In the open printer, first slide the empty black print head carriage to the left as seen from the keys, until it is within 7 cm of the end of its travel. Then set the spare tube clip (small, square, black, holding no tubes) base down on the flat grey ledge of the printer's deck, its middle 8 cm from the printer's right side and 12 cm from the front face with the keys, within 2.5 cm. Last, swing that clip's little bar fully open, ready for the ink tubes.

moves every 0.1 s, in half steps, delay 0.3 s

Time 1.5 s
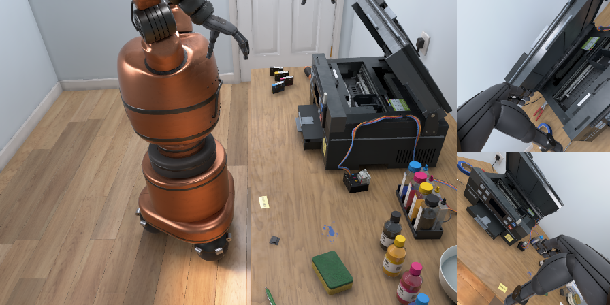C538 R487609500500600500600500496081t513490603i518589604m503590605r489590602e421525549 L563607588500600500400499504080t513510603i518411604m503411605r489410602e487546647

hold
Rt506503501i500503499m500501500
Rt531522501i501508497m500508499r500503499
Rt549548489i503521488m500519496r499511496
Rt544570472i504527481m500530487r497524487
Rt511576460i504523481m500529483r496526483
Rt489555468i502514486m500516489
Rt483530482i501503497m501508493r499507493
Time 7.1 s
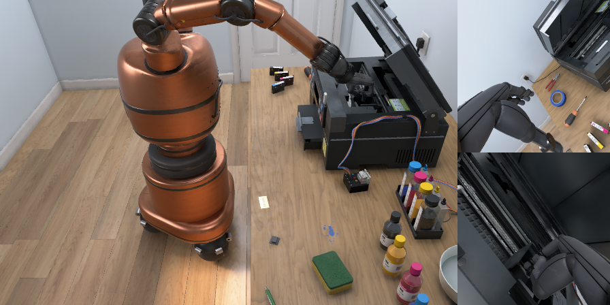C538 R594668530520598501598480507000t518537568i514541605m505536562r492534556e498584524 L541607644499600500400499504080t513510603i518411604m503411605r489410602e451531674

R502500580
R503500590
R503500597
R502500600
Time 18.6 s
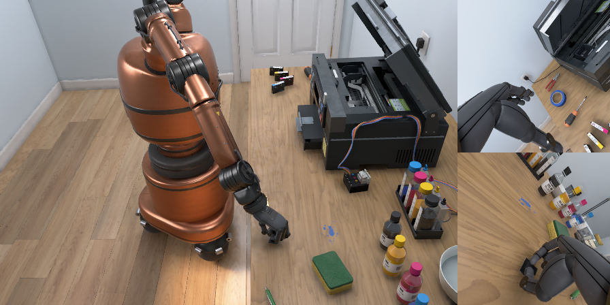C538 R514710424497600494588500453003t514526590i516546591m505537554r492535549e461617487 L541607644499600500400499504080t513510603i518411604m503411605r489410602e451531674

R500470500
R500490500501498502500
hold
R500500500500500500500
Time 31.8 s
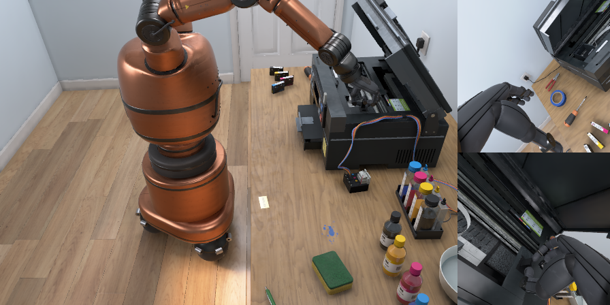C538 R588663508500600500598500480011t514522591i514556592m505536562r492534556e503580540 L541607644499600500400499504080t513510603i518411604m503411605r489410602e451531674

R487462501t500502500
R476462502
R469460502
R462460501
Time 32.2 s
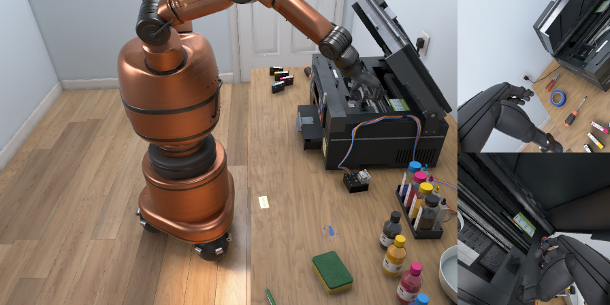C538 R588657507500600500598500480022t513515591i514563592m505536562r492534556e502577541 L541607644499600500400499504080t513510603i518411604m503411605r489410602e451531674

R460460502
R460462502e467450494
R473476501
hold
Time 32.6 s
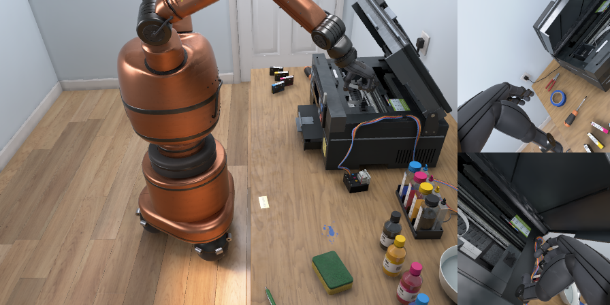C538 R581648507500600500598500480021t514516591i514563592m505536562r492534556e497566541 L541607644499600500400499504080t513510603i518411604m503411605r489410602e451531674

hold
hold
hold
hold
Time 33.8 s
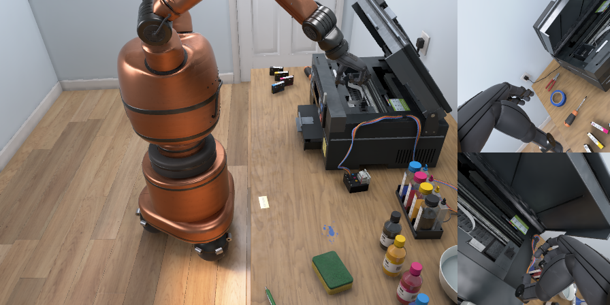C538 R576643507500600500598500480021t514516591i514563592m505536562r492534556e492559541 L541607644499600500400499504080t513510603i518411604m503411605r489410602e450531674

hold
hold
hold
hold
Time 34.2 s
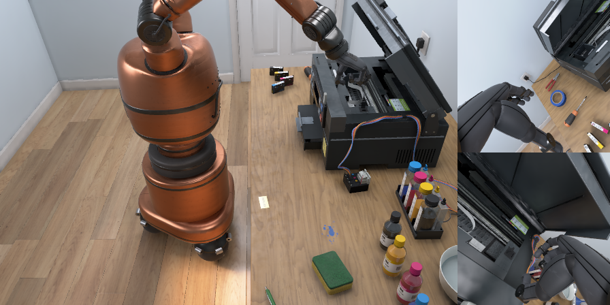C538 R576643507500600500598500480021t514516591i514563592m505536562r492534556e492559541 L541607644499600500400499504080t513510603i518411604m503411605r489410602e450531674

done
